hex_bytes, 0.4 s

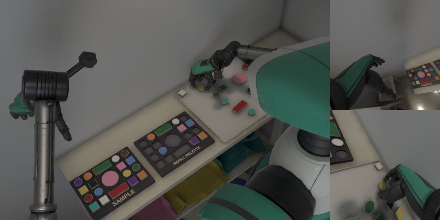R 63 1072 1009, 0 100 1, -94 0 35, 20, tips 15 22 124, 15 72 125, 7 43 74, -10 41 66, -22 39 60. L -294 627 506, 0 100 0, 74 0 -67, 96, tips 15 12 123, 21 -106 124, 4 -106 125, -13 -107 122, -28 -104 102. Base. Camera 1096, -5 77 64, 100 7 0

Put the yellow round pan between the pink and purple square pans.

8087FB826800800800D288018187FF8007D17FA7FA7FF80D800800800800800800800800800800800800000800800800800800800800800800800800800800800800800800800
